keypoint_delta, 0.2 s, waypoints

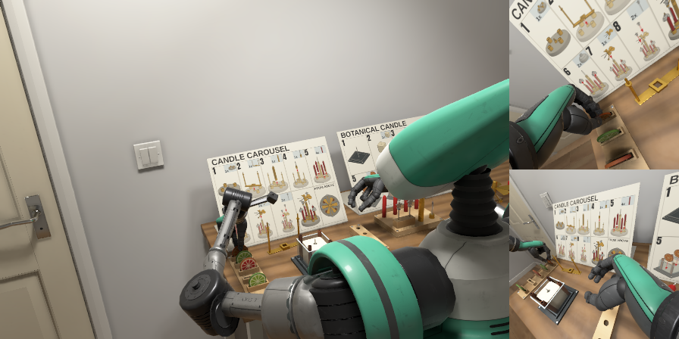R 253 568 1132, -67 64 -37, -49 -1 87, 24, tips 15 27 124, 24 66 126, 7 67 125, -10 40 66, -22 39 60. L -104 645 1090, -1 100 0, 30 1 -95, 1, tips 15 -37 125, 24 -53 126, 7 -53 126, -10 -40 66, -21 -39 60. Base. Camera 1561, -3 35 93, 100 9 0

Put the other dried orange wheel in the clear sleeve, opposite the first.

R500500500502500496498500504t500500500i500500500m500500500r500500500l501500499 L500500500499501504502501496t500496498i499500499m499500499r500499499l500500498 B500500500
